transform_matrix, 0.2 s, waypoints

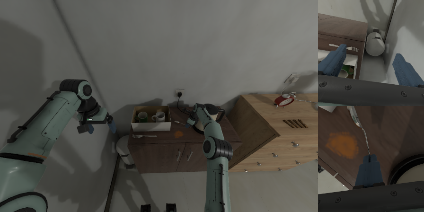R 547 -247 65, 10 16 -98, 84 -54 0, 2. L 327 251 358, 0 0 -100, 0 100 0, 94. Camera 38 -2 777, 73 -2 -69, -3 -100 0
right matrix: 0.530 0.842 0.103 0.547 0.826 -0.540 0.159 -0.247 0.190 0.001 -0.982 0.065; gripper: 0.002
left matrix: -1.000 -0.001 0.000 0.327 -0.001 1.000 0.000 0.251 0.000 0.000 -1.000 0.358; gripper: 0.094

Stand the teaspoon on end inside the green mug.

right matrix: 0.516 0.850 0.103 0.547 0.835 -0.526 0.159 -0.247 0.190 0.004 -0.982 0.069; gripper: 0.000
left matrix: -1.000 -0.001 0.000 0.327 -0.001 1.000 0.000 0.250 0.000 0.000 -1.000 0.358
